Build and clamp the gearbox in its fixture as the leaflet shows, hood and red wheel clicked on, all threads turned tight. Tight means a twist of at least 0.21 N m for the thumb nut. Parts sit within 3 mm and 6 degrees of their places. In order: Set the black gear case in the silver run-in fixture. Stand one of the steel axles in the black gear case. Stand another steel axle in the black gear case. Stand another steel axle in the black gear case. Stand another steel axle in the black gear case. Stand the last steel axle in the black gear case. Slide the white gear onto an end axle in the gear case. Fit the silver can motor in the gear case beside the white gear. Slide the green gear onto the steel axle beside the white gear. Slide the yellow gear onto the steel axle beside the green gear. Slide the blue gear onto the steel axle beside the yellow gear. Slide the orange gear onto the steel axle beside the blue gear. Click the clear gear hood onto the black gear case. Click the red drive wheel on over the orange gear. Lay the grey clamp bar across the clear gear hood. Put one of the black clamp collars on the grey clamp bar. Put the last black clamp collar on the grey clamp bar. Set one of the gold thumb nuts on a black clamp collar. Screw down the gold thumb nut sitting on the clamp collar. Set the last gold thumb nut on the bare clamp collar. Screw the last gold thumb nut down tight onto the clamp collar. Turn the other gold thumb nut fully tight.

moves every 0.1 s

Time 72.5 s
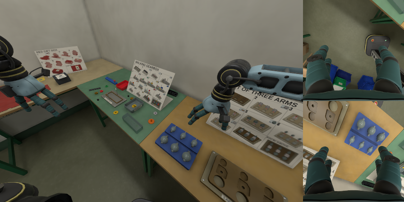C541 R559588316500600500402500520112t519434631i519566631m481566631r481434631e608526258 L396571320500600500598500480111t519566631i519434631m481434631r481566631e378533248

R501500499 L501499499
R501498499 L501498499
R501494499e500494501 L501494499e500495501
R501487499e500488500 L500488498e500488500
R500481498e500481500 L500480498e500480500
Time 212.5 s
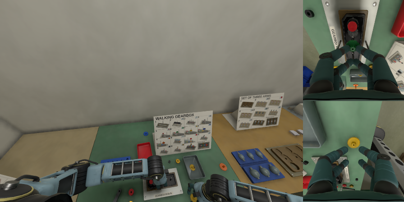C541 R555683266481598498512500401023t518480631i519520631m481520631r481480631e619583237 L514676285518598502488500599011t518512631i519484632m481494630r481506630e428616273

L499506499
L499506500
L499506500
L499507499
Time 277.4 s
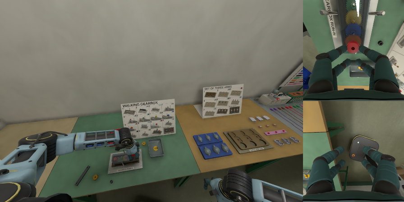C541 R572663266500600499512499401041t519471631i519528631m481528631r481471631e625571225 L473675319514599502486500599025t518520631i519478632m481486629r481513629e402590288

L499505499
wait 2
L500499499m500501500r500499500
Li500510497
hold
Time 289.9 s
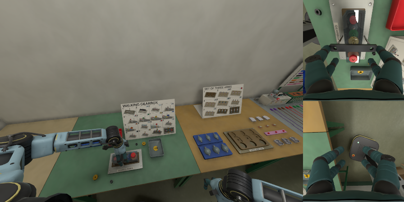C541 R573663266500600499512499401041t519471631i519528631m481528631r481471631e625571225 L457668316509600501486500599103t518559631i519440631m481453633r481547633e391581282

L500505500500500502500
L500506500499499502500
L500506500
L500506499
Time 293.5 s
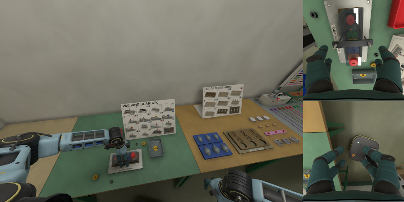C541 R573663266500600499512499401041t519471631i519528631m481528631r481471631e625571225 L458671317507600500496500600111t518566631i519434631m481434631r481566631e394584284

L506480504500534500500t500494500i500507500m500506500r500494500e503490510
L507487505500538500500t500487500i500513500m500512500r500488500
L506491506500540500500t500487500i500512500m500512500r500488500
L506495506500541500500t500488500i500512500m500511500r500489500
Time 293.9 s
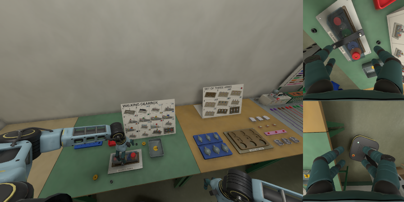C541 R572663266500600499512499401041t519471631i519528631m481528631r481471631e625571225 L460666319506600497538501593091t518553631i519446631m481446631r481554631e395581286

L505497506500541501500t500488500i500512500m500511500r500489500
L504499507500541500500t500487500i500512500m500511500r500489500
L504499507500541500500t500488500i500512500m500511500r500489500
L503500508500541500500t500488500i500512500m500511500r500489500
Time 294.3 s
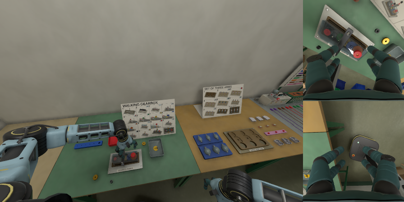C541 R572663266500600499512499401041t519471631i519528631m481528631r481471631e625571225 L461666321504600494572501570065t518539631i519457631m481457631r481543631e398581290

L503501508501541500500t500488500i500512500m500511500r500489500
L502503508501541500500t500488500i500512500m500511500r500489500
L502503509501541500500t500488500i500512500m500512500r500488500
L502503510500541500500t500495500i500512500m500512500r500488500
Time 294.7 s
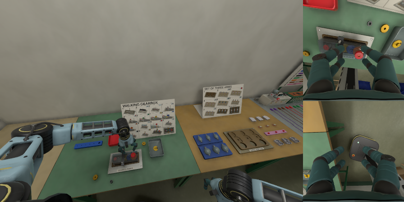C541 R572663266500600499512499401041t519471631i519528631m481528631r481471631e625571225 L462667324501600494597501525033t518523631i519473631m481471632r481529632e401581292

L501503511500541500500t500495500i500505500m500507500r500493500
L501504512500542500500t500498500i500505500m500506500r500494500
L501505513501542500500t500497500i500504499m500504499r500496499
L502505513500541499500t500494498i500510497m500510497r500490497
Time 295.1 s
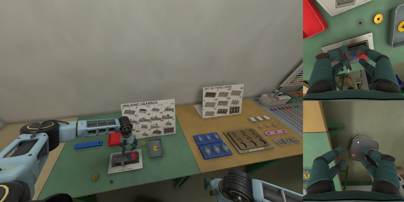C541 R572663266500600499512499401041t519471631i519528631m481528631r481471631e625571225 L463669328498600494598501478023t518520631i519480631m481479631r481521631e404582295

L502506513500541499500t501500500i500501500m500502500r500498500
L502506514500541499500t500502500
L502508515501541500500t500503501
L502509516501541500500m500499500r500501500e515499510
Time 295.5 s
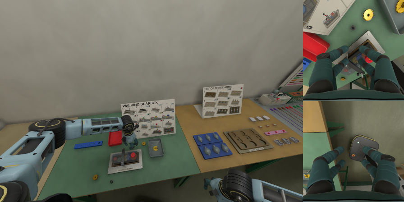C541 R572663266500600499512499401041t519471631i519528631m481528631r481471631e625571225 L464671333496600495577500437023t519520631i519480631m481480631r481520631e408582297

L503511517501541500500
L504513517500541499500
L504516517500541499500
L504520516500538499500
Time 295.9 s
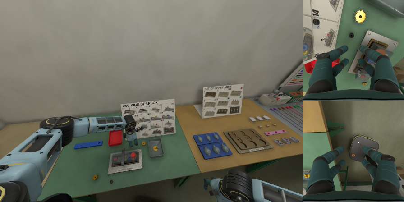C541 R572663266500600499512499401041t519471631i519528631m481528631r481471631e625571225 L465676339494600497541500409024t519520631i519480631m481480631r481520631e414582300

L504524514501534500500
L503524510501524500500
L502520506501515500500
L500513502
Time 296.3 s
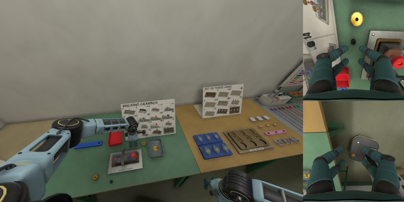C541 R572663266500600499512499401041t519471631i519528631m481528631r481471631e625571225 L466683342494600499517500401024t519520631i519480631m481480631r481520631e420586301

hold
hold
L500500499
hold
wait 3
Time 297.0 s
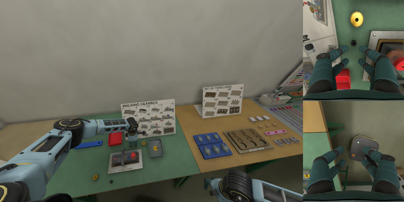C541 R572663266500600499512499401041t519471631i519528631m481528631r481471631e625571225 L466684343494600499515500401024t519520631i519480631m481480631r481520631e421587301

hold
L499503499
L499508499500501499500
L499514499
L500518499
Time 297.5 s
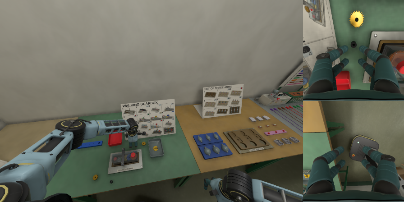C541 R572663266500600499512499401041t519471631i519528631m481528631r481471631e625571225 L466687343495600499514500401024t519520631i519480631m481480631r481520631e422588301

L499517499
L500514499
L499509499
hold
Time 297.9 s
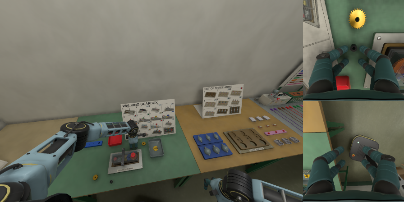C541 R572663266500600499512499401041t519471631i519528631m481528631r481471631e625571225 L466691343495600499514500401023t519520631i519480631m481480631r481520631e424590301

hold
hold
hold
Lt500495500i500505500m500505500r500495500
hold
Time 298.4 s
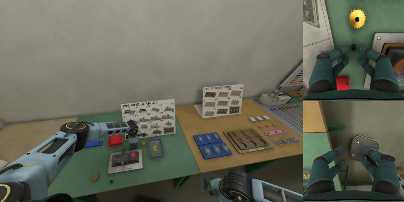C541 R572663266500600499512500401041t519471631i519528631m481528631r481471631e625571225 L466692343495600499514500401021t519519631i519481631m481482631r481518631e424591301

Lt500495500
Lt500495500i500505500m500505500r500495500
Lt500495500i500505500r500495500
Lt500495500i500505500m500505500
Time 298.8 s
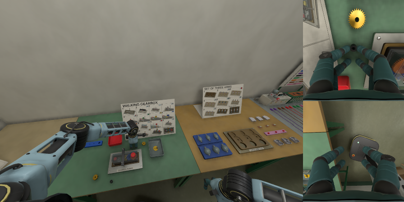C541 R572663266500600500512500401041t519471631i519528631m481528631r481471631e625571225 L466691343495600499514500401013t519514631i519485631m481487631r481512631e424591301

Lt500500499i500500499m500505500r500495500
Lt500500499i500500499m500505500r500495500
Lm500505500r500495500
Lm500505500r500495500
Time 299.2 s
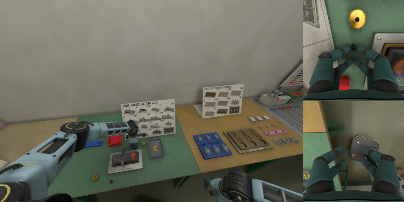C541 R572663266500600499512499401041t519471631i519528631m481528631r481471631e625571225 L466692343495600499514500401013t519515631i519485631m481493631r481507631e424591301

Lt500498500i500503500m500503499r500497499
Lt500495498i500508497m500507496r500493496
Lt500494498i500510497m500508495r500492495
Lt500494498m500508496r500491496
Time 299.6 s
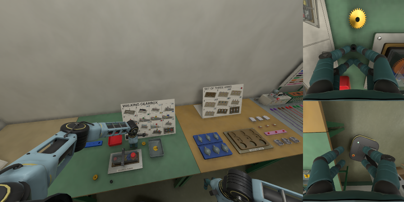C541 R572663266500600499512499401041t519471631i519528631m481528631r481471631e625571225 L466692343495600499514500401011t519514630i519486630m481494630r481506630e424591301

Lr500492496
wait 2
L499495499
L499488498
L497475497
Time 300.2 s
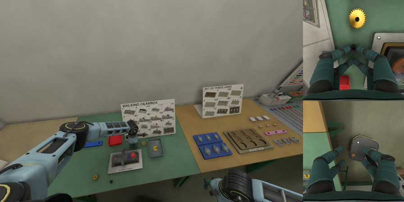C541 R572663266500600499512499401041t519471631i519528631m481528631r481471631e625571225 L466690342495600499514500401011t519514630i519486631m481494630r481506630e424590301

L493464493
L485457486
L476456479
L467460473
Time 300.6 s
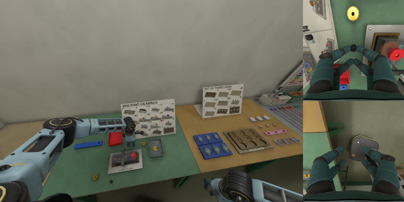C541 R572663266500600499512499401041t519471631i519528631m481528631r481471631e625571225 L462678339495600500514501401011t519514630i519486631m481494630r481506630e413583300

L461465468
L460471466
L462478467
L470487473
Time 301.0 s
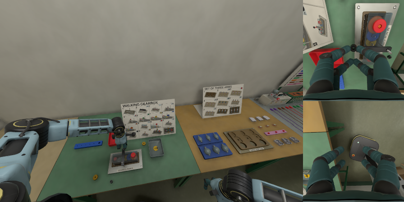C541 R573663266500600499512499401041t519471631i519528631m481528631r481471631e625571225 L450668329495600500514501401011t519514630i519486631m481494630r481506630e398575292

L479496481
L488500489
hold
hold
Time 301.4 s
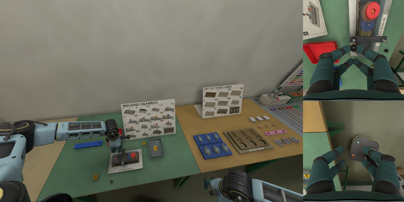C541 R573663266500600499512499401041t519471631i519528631m481528631r481471631e625571225 L445667325495600500514500401011t519514630i519486631m481494630r481506630e393573288

hold
hold
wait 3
L501500499
L502502499
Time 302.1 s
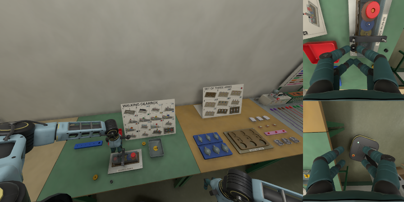C541 R573663266500600499512499401041t519471631i519528631m481528631r481471631e625571225 L445667325495600499514500401011t519514630i519486631m481494630r481506630e393573288

L504503499
L505504500
L505504500
L504504499
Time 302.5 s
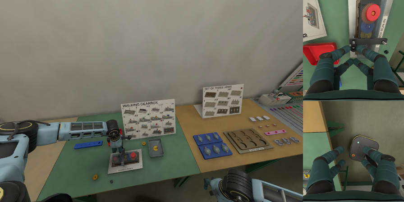C541 R573663266500600499512499401041t519471631i519528631m481528631r481471631e625571225 L446668325495600499514500401011t519514630i519486631m481494630r481506630e394574289

L503504499501500500500
L501504499
L500504499
L500503499
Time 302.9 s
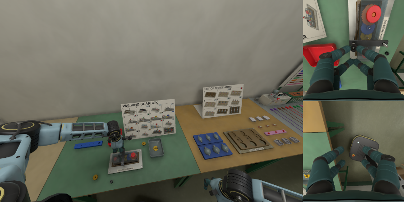C541 R572663266500600499512499401041t519471631i519528631m481528631r481471631e625571225 L447670325495600500514501401011t519514630i519486631m481494630r481506630e395575290

L500504499
L500504499
L499505499
L499506499
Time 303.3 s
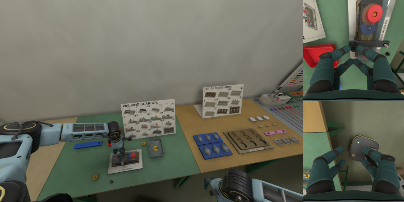C541 R572663266500600499512499401041t519471631i519528631m481528631r481471631e625571225 L447672325495600500514501401011t519514630i519486631m481494630r481506630e395576290

L500506499
L500507499
L500507499
L500507499
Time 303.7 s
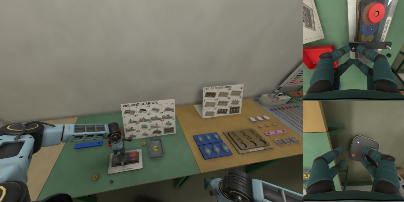C541 R572663266500600499512499401041t519471631i519528631m481528631r481471631e625571225 L447674325495600500514501401011t519514630i519486631m481494630r481506630e396577290

L500505499
hold
hold
hold
Lt500498499i500505498m500504498r500496498
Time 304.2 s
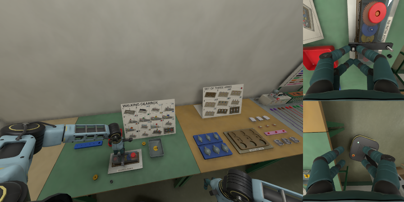C541 R572663266500600499512499401041t519471631i519528631m481528631r481471631e625571225 L447675325495600500514501401011t519513630i519486631m481494630r481506630e396577290

Lt500501500i500501500m500500499r500499500
Lt500502500i500498500m500498500r500502500
Lt500504500i500496500m500496500r500504500
L499500499t500504500i500496500r500504500
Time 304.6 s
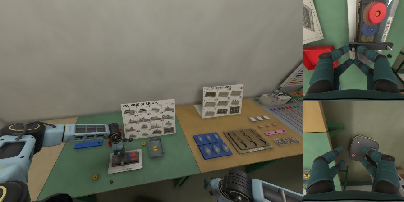C541 R572663266500600499512499401041t519471631i519528631m481528631r481471631e625571225 L447675325495600500514501401015t519515630i519484631m481492630r481508630e396577290

Lm500497500
Lt500503501i500501500
hold
Lt500503501
hold
L500496499
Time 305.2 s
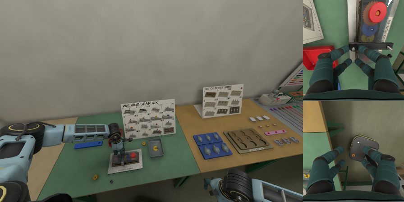C541 R572663266500600499512499401041t519471631i519528631m481528631r481471631e625571225 L447675325495600500514501401019t519518630i519483631m481489630r481511631e396577290

L500489499
L500479499500499500500t500501500m500497500r500503500
L499469497500498500500t500498500i500499500m500494500r500506500
L497470486500491500500t500499500i500497500m500492500r500508500
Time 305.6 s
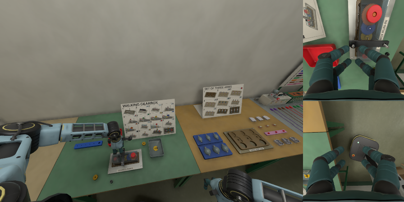C541 R572663266500600499512499401041t519471631i519528631m481528631r481471631e625571225 L447669325495600500515501401020t519520631i519483631m481486630r481513631e394575289

L492482467500479500500r500507500
L488500450499467500500t500501500
L486516440499460500500
L485527437499457500500
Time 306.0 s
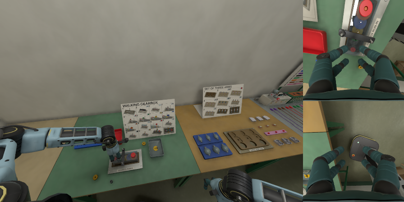C541 R572663266500600499512499401041t519471631i519528631m481528631r481471631e625571225 L444666315495600499538501407022t519519631i519480631m481481630r481519631e388573282

L486533435499457500500
L487535436499457500500e491506482
L488533439500458500500e493506484
L490529447500464500500
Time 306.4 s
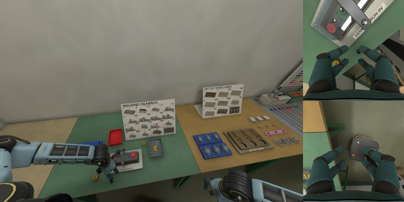C541 R573663266500600499512499401041t519471631i519528631m481528631r481471631e625571225 L439678292497600496580500440023t519520631i519480631m481480630r481520631e385575276

L493522459500472499500
L495514473500482499500
L497507486
L499503494500496500500
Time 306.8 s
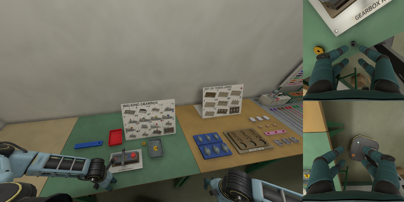C541 R573663266500600499512499401041t519471631i519528631m481528631r481471631e625571225 L437684282498600496592500461023t519520631i519480631m481480630r481520631e384577273

hold
hold
L500499499
hold
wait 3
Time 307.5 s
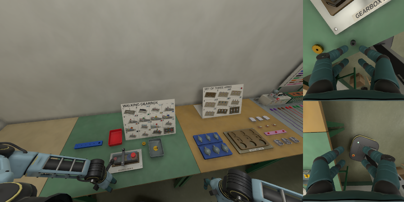C541 R573663266500600499512499401041t519471631i519528631m481528631r481471631e625571225 L437684281498600495593500463023t519520631i519480631m481480630r481520631e384577273

L499504499
L499508499
L499514499
L499518499
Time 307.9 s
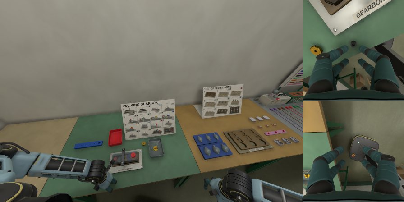C541 R573663266500600499512499401041t519471631i519528631m481528631r481471631e625571225 L437687281498600495593500463023t519520631i519480631m481480630r481520631e384578274

L500518499
L499515499
L500509500500500500500
hold
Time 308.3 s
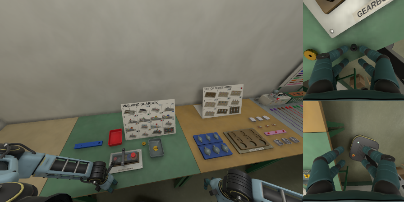C541 R573663266500600499512499401041t519471631i519528631m481528631r481471631e625571225 L437692281498600495593500463023t519520631i519480631m481480630r481520631e386581275

hold
hold
Lt500496500i500504500m500503500r500496500
hold
Lt500496500
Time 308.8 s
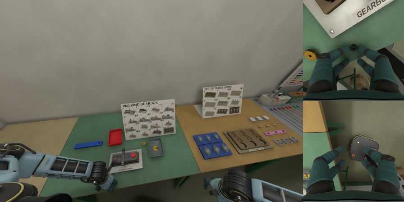C541 R573664267500600499512499401041t519471631i519528631m481528631r481471631e625571225 L437692281498600495593500463018t519517631i519482631m481482630r481517631e386581275

Lt500496500i500504500m500503500r500496500
Lt500496500i500504500m500503500r500496500
Lt500496500i500504500m500503500
Lt500496500i500504500m500503500r500496500
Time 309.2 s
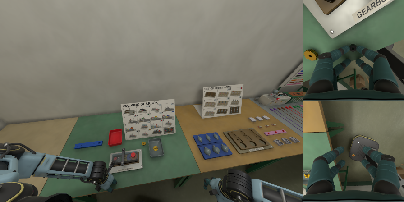C541 R573664267500600499512499401041t519471631i519528631m481528631r481471631e625571225 L437692281498600496593500463013t519514631i519484631m481486630r481513631e386581275

Lt500501500i500499500m500503501r500496501
Lm500503501
Lm500498500r500496500
Lm500497500r500494500
